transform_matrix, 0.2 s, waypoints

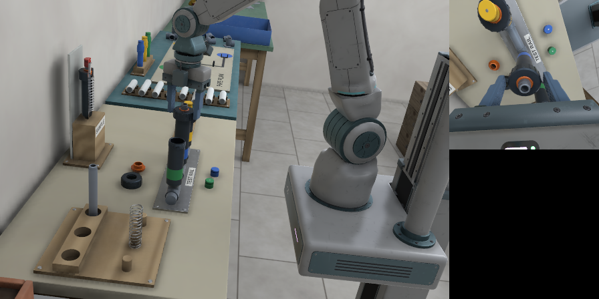R 462 -119 1014, 0 0 -100, -92 39 0, 63. Camera 390 1003 1469, -3 -90 -44, -99 -2 12
matrix: -0.393 -0.919 -0.004 0.462 -0.919 0.393 0.003 -0.119 -0.001 0.005 -1.000 1.014; gripper: 0.063

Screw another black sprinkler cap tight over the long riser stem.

matrix: 0.058 -0.998 -0.005 0.462 -0.998 -0.058 0.001 -0.119 -0.001 0.005 -1.000 1.014
